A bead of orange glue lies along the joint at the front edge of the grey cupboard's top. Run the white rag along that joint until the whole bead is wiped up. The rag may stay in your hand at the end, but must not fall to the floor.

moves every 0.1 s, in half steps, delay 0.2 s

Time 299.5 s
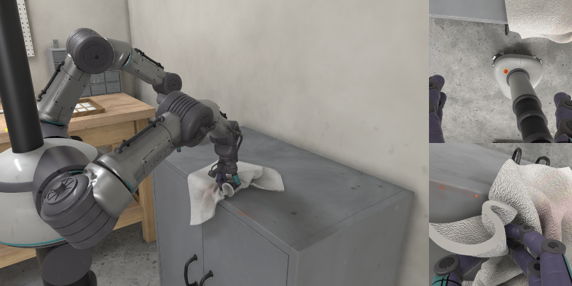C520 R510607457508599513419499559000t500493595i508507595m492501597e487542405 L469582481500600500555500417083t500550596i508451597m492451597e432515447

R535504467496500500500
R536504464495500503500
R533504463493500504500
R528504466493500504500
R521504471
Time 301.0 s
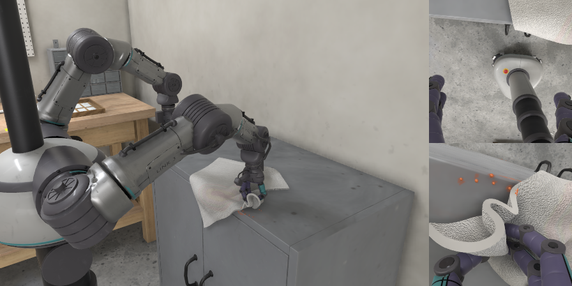C520 R525607441505600505419501559000t500493595i508507595m492501597e495542396 L469582481500600500555500417083t500550596i508451597m492451597e432515447

R505504493
R505504493
R505506493498500501500
R504504491
R504504491
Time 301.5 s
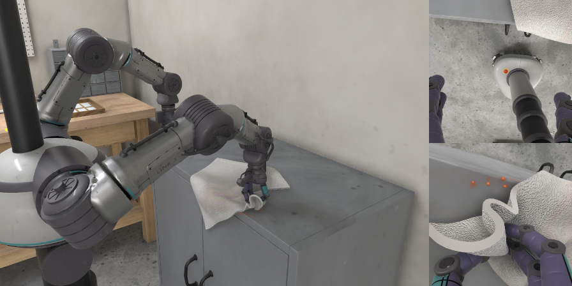C520 R526607440504600504419501559000t500493595i508507595m492501597e496543396 L469582481500600500555500417083t500550596i508451597m492451597e432515447

R505506493498498501500
R504504494
R503504492498500501500
R504504491
R504504491
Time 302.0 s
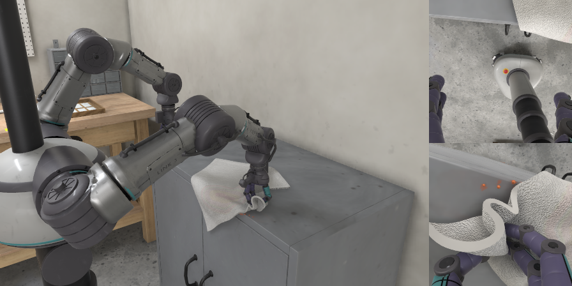C520 R527607438503600503419501558000t500493595i508507595m492501597e496543395 L469582481500600500555500417083t500550596i508451597m492451597e432515447

R504504491
R504504491
R505504493
R505504493
R505504493
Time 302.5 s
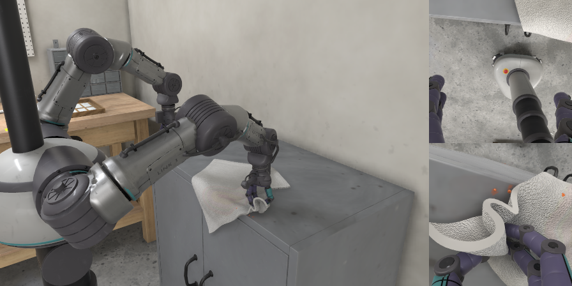C520 R528607436503600503419501558000t500493595i508507595m492501597e497542393 L469582481500600500555500417083t500550596i508451597m492451597e432515447

R504504491
R504504491
R504504491
R504504491
R504504491
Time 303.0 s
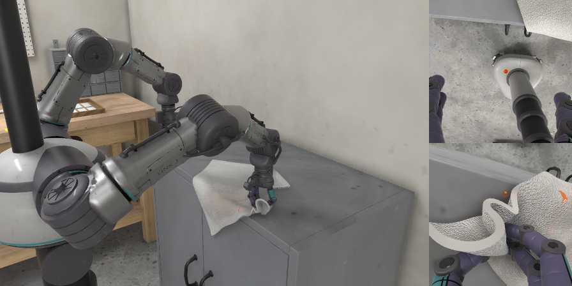C520 R529607434503600503419501558000t500493595i508507595m492501597e498542392 L469582481500600500555500417083t500550596i508451597m492451597e432515447

R504504491
R503504492
R502504490
R501504484
R499504480
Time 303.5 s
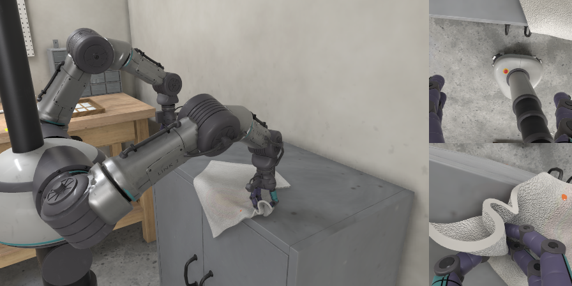C520 R530607433503600503419501558000t500493595i508507595m492501597e498541391 L469582481500600500555500417083t500550596i508451597m492451597e432515447

R495504476
R487504475
R484504481
R485504488
R490502494
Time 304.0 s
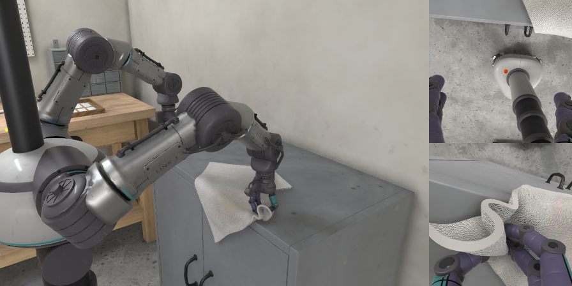C520 R528607427503600503419501558000t500493595i508507595m492501597e498537387 L469582481500600500555500417083t500550596i508451597m492451597e432515447

hold
hold
hold
hold
hold
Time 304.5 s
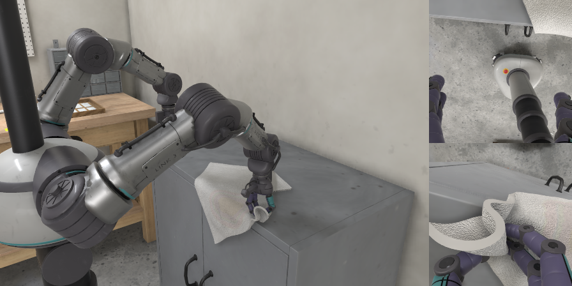C520 R527607426503600503419501558000t500493595i508507595m492501597e498536386 L469582481500600500555500417083t500550596i508451597m492451597e432515447

hold
hold
hold
hold
hold
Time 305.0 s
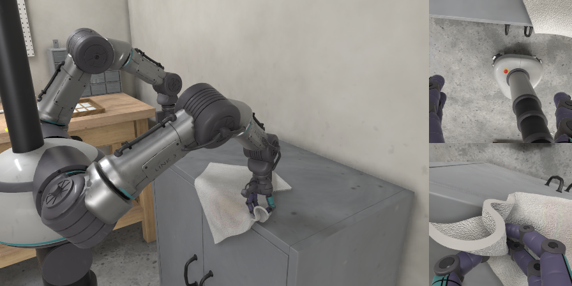C520 R527607426503600503419501558000t500493595i508507595m492501597e498536386 L469582481500600500555500417083t500550596i508451597m492451597e432515447

hold
R496504500498500501500
R491504500
R489504501
R490504503
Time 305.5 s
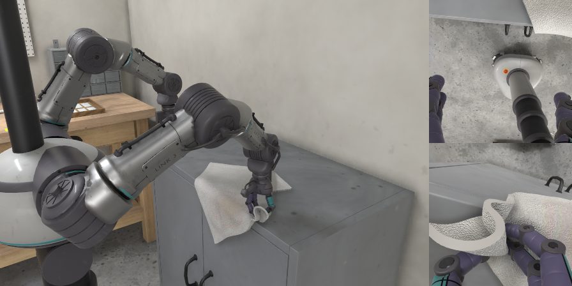C520 R526607426503600502419501558000t500493595i508507595m492501597e497535386 L469582481500600500555500417083t500550596i508451597m492451597e432515447

R491502505
R492502506
R494504505
R494504505
R492504506
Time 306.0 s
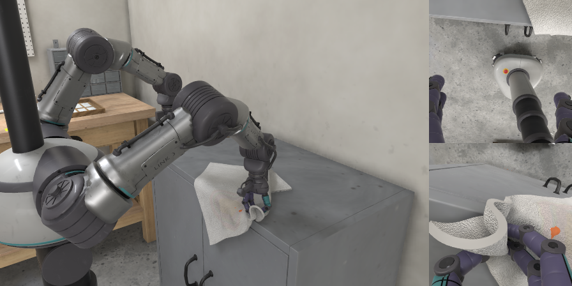C520 R525607427503600502419501558000t500493595i508507595m492501597e497535387 L469582481500600500555500417083t500550596i508451597m492451597e432515447

R493504508
R493504508
R493504508
R493504508
R495504507
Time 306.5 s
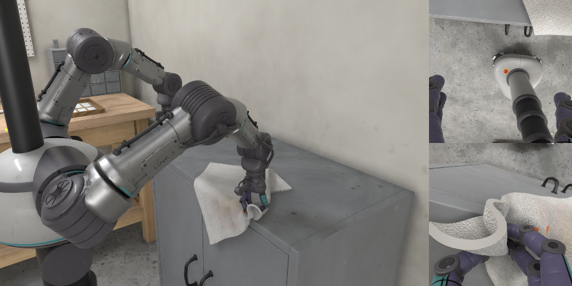C520 R523607429503600502419501558000t500493595i508507595m492501597e496535388 L469582481500600500555500417083t500550596i508451597m492451597e432515447

R495504507
R495504507
R495504507
R495504507
R493504508
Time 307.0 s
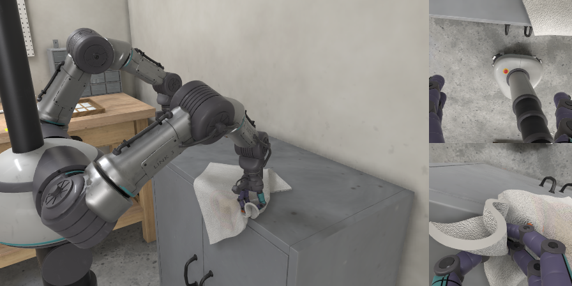C520 R522607430503600502419501558000t500493595i508507595m492501597e496535389 L469582481500600500555500417083t500550596i508451597m492451597e432515447

R493504508
R495504507
R495504507
R495504507
R495504507
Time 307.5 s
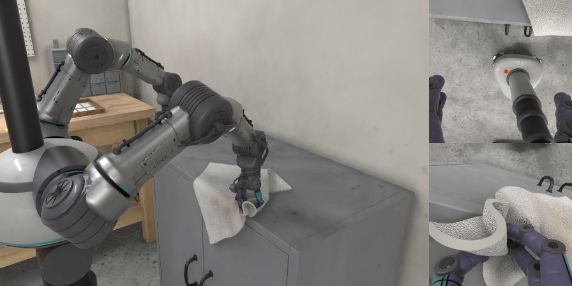C520 R521607432503600502419501558000t500493595i508507595m492501597e495535391 L469582481500600500555500417083t500550596i508451597m492451597e432515447

R495504507
R493504508
R493504508
R493504508
R493506508
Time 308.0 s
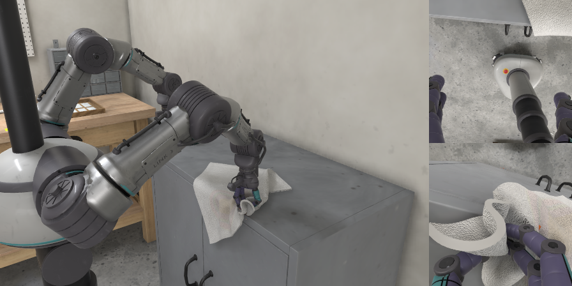C520 R520607434503600502419501558000t500493595i508507595m492501597e494536392 L469582481500600500555500417083t500550596i508451597m492451597e432515447

R495506507
R495504507
R494504510
R494504510
R495504507
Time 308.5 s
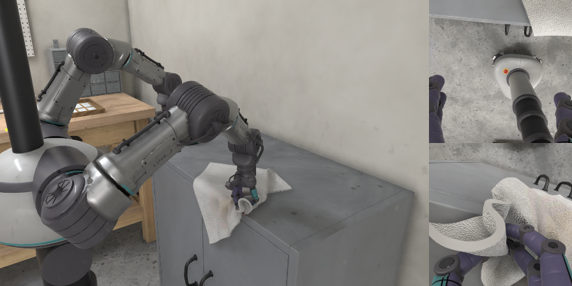C520 R519607436503600502419501558000t500493595i508507595m492501597e494536393 L469582481500600500555500417083t500550596i508451597m492451597e432515447

R494506505
R495504507
R493504508
R493506508
R495504507
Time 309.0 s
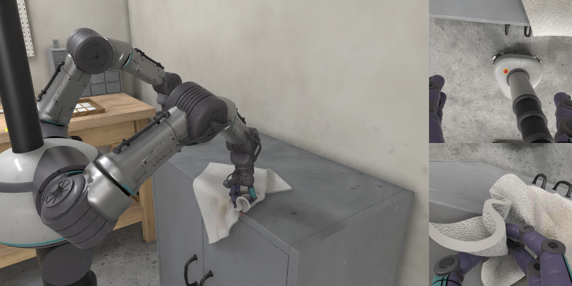C520 R518607437503600502419501558000t500493595i508507595m492501597e493536394 L469582481500600500555500417083t500550596i508451597m492451597e432515447

R495504507
R495506507501500502500
R493504508
R493504508
R493504508
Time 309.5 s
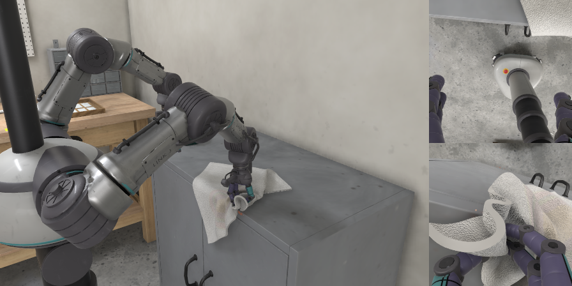C520 R517607439503600503419501559000t500493595i508507595m492501597e492537395 L469582481500600500555500417083t500550596i508451597m492451597e432515447

R495504507
R495504507
R493504508
R493504508
R495504507
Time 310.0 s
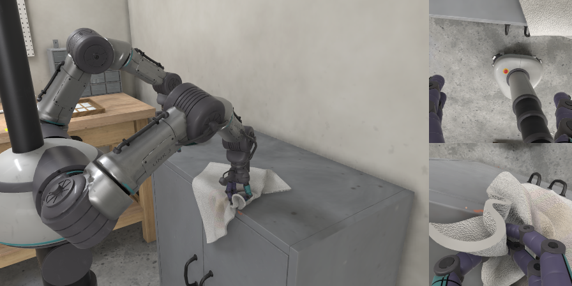C520 R515607441503600503419500558000t500493595i508507595m492501597e492537396 L469582481500600500555500417083t500550596i508451597m492451597e432515447

hold
hold
hold
hold
hold
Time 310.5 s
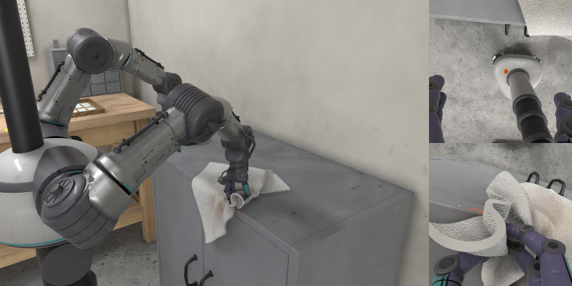C520 R515607442503600503419500558000t500493595i508507595m492501597e491537397 L469582481500600500555500417083t500550596i508451597m492451597e432515447

hold
hold
hold
hold
hold
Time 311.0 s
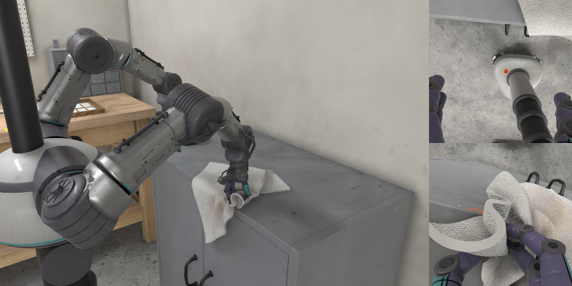C520 R515607442503600503419500558000t500493595i508507595m492501597e491537397 L469582481500600500555500417083t500550596i508451597m492451597e432515447

hold
hold
R497504504
R496504506
R495504507
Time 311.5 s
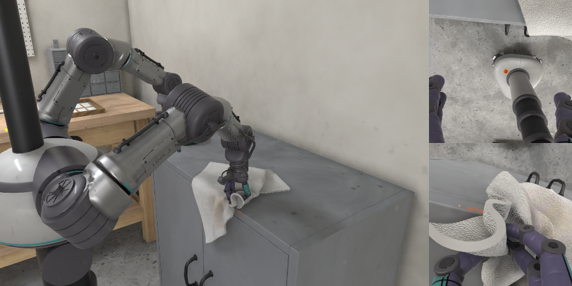C520 R515607442503600503419500558000t500493595i508507595m492501597e491538397 L469582481500600500555500417083t500550596i508451597m492451597e432515447

R493504508
R493504508
R495504507
R495504507
R493504508
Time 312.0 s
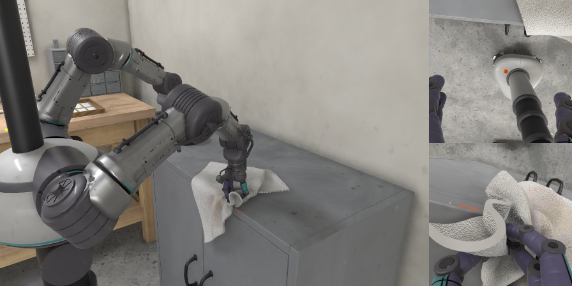C520 R514607444503600503419500559000t500493595i508507595m492501597e491538399 L469582481500600500555500417083t500550596i508451597m492451597e432515447

R493504508
R495504507
R495504507
R495504507
R493504508
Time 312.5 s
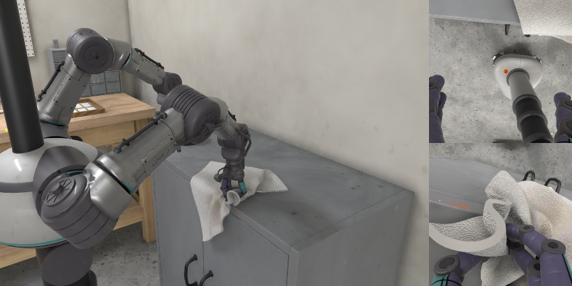C520 R512607446502600503419500558000t500493595i508507595m492501597e490539400 L469582481500600500555500417083t500550596i508451597m492451597e432515447

R493504508
R495504507
R495504507
R493504508
R493504508
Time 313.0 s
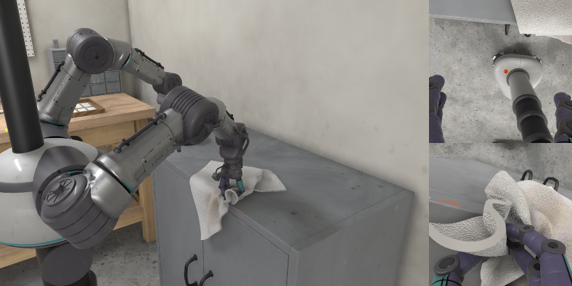C520 R511607447503600503419500559000t500493595i508507595m492501597e489539401 L469582481500600500555500417083t500550596i508451597m492451597e432515447

R495504507
R495504507
R493504508501500502500
R493504508
R493504508
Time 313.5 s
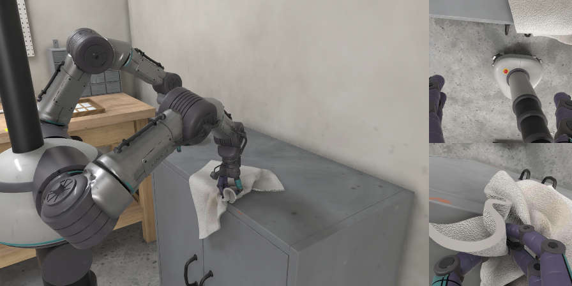C520 R510607449502600503419500559000t500493595i508507595m492501597e489540402 L469582481500600500555500417083t500550596i508451597m492451597e432515447

R493504508
R495504507
R495504507
R495504507
R493504508
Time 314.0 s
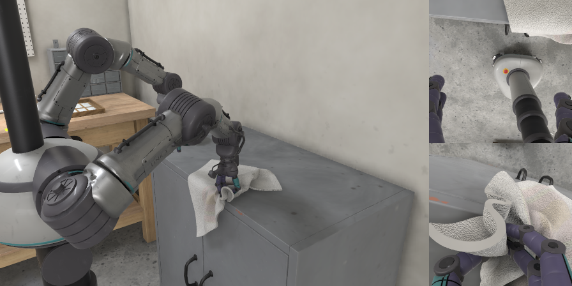C520 R509607451502600503419500559000t500493595i508507595m492501597e488541403 L469582481500600500555500417083t500550596i508451597m492451597e432515447

R493504508
R493504508
R492504511500500500500
R492504515502500499500
R492504520505500497500
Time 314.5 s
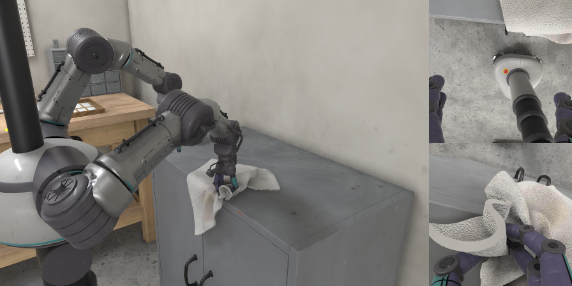C520 R507607453502600503419500559000t500493595i508507595m492501597e487542405 L469582481500600500555500417083t500550596i508451597m492451597e432515447

R489506523509500495500
R492504520507500496500
hold
R497504504
hold
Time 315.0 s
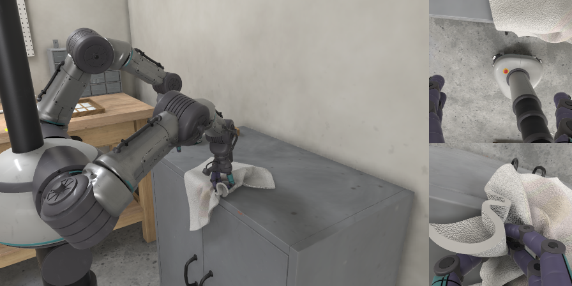C520 R506607457505600508419499559000t500493595i508507595m492501597e485542406 L469582481500600500555500417083t500550596i508451597m492451597e432515447

hold
hold
hold
hold
hold
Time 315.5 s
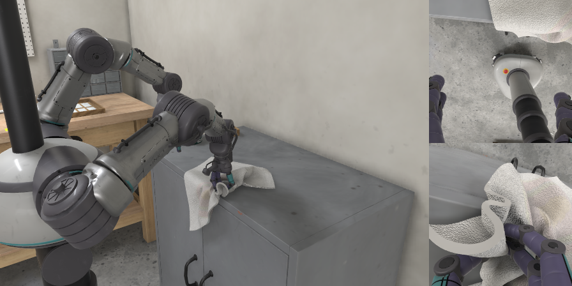C520 R506607457505600508419499559000t500493595i508507595m492501597e485542406 L469582481500600500555500417083t500550596i508451597m492451597e432515447

hold
hold
hold
hold
hold
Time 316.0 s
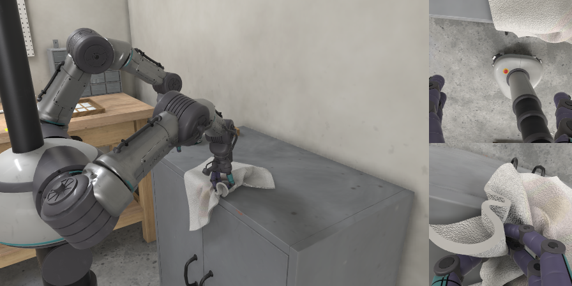C520 R506607457505600508419499559000t500493595i508507595m492501597e485542406 L469582481500600500555500417083t500550596i508451597m492451597e432515447

R498486501509498495500
R497468504518498491500
R500456518523500488500
R501454533525500487500
R502460544527500486500
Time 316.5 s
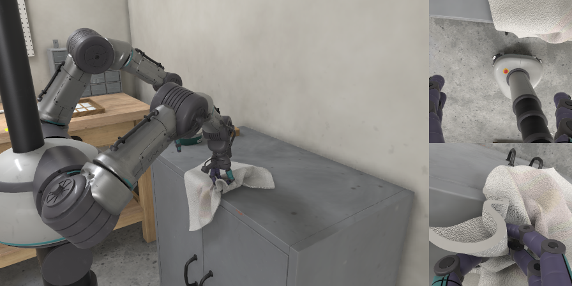C520 R506603458509598517419498558000t500494595i508507595m492501597e484538404 L469582481500600500555500417083t500550596i508451597m492451597e432515447

R502468548527500486500
R502474544523500488500
R502480535518498491500
R501488520511498495500
hold
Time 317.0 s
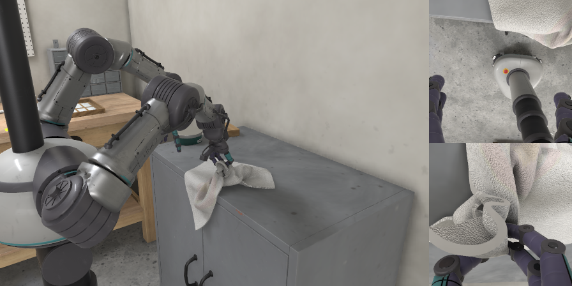C520 R507594470520590538418494557000t500494595i508507595m492501597e481534404 L469582481500600500555500417083t500550596i508451597m492451597e432515447

hold
hold
hold
hold
hold
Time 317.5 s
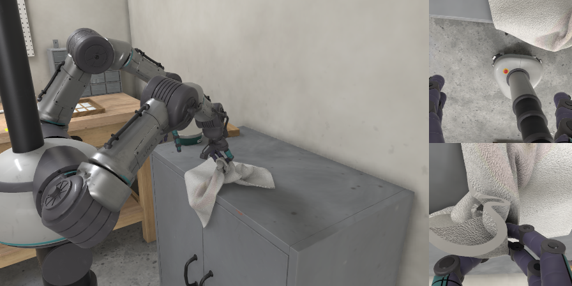C520 R507593472521589541418493556000t500494595i508507595m492501597e480535405 L469582481500600500555500417083t500550596i508451597m492451597e432515447

hold
hold
hold
hold
hold
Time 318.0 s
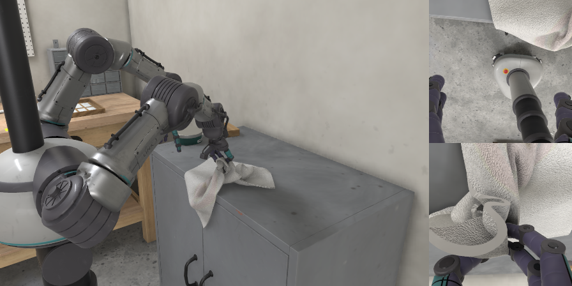C520 R507593472521589541418493556000t500494595i508507595m492501597e480535405 L469582481500600500555500417083t500550596i508451597m492451597e432515447

hold
hold
hold
hold
hold
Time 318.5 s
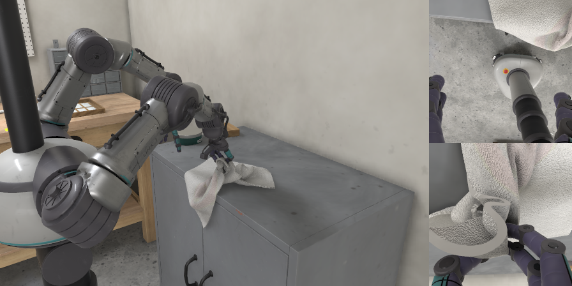C520 R507593472521589541418493556000t500494595i508507595m492501597e480535405 L469582481500600500555500417083t500550596i508451597m492451597e432515447

hold
hold
hold
hold
hold
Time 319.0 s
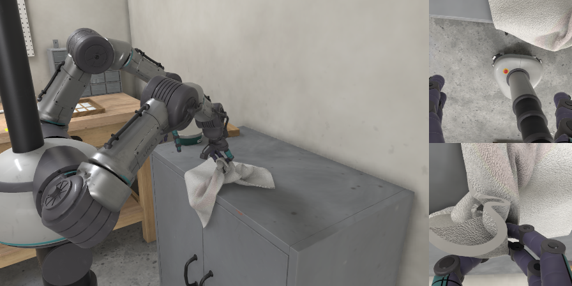C520 R507593472521589541418493556000t500494595i508507595m492501597e480535405 L469582481500600500555500417083t500550596i508451597m492451597e432515447

hold
hold
hold
hold
hold
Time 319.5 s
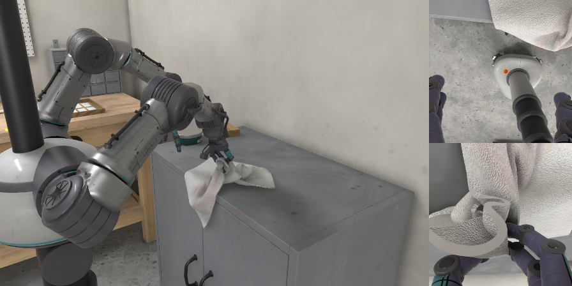C520 R507593472521589541418493556000t500494595i508507595m492501597e480535405 L469582481500600500555500417083t500550596i508451597m492451597e432515447

done
